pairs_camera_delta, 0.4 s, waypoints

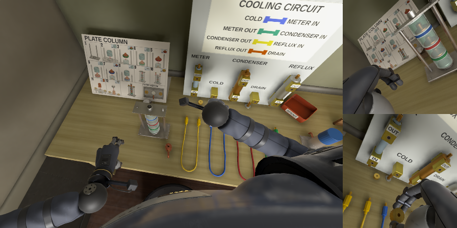R 155 11 658, 1 50 86, 43 -78 45, 19, tips 15 30 124, 24 64 125, 6 65 125, -10 42 56, -22 42 52. L -208 159 638, -2 18 98, 6 98 -18, 68, tips 15 -5 125, 23 -88 125, 6 -88 125, -10 -40 66, -21 -39 60. Base. Head -15 60. Camera 752, 0 -51 -86

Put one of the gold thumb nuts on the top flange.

R: position x=-84 y=-66 z=-40 rotation rx=+0.2 ry=-13.1 rz=-22.7 grip=-15 thumb thumb_x=+1 thumb_y=+17 thumb_z=-6 index index_x=-2 index_y=-10 index_z=-3 middle middle_x=+0 middle_y=-9 middle_z=-3 ring ring_x=+0 ring_y=+0 ring_z=+0 little little_x=+1 little_y=-1 little_z=+1 | L: position x=+0 y=+0 z=+0 grip=+1 thumb thumb_x=+0 thumb_y=+0 thumb_z=+0 ring ring_x=+0 ring_y=+0 ring_z=+0 little little_x=+0 little_y=+0 little_z=-1 | head pan=-0.1 tilt=-0.1
